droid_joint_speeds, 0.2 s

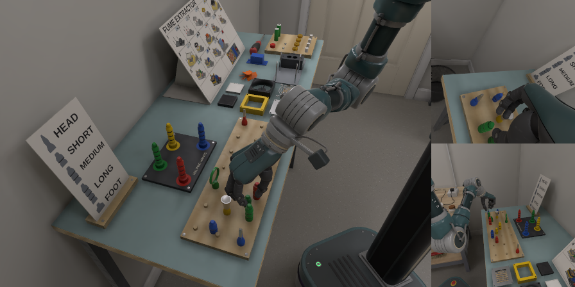R joints 1 13 -24 119 -7 -82 30, 452 -77 924, 0 -1 -100, 100 -4 0, 22, tips 15 28 124, 24 65 125, 6 66 125, -10 40 66, -22 39 59. Torso joints 840. Base. Camera 639 293 1487, -22 -69 -69, -93 36 -7

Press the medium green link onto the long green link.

[-0.06, 0.01, 0.00, -0.10, -0.02, 0.16, 0.03, 0.77, 0.000, 0.000, 0.000, 0.000, 0.000, 0.000, 0.000, 0.000, 0.000, 0.000, 0.000, 0.000, 0.000, 0.000, 0.000, 0.000, 0.000, 0.000, 0.00]
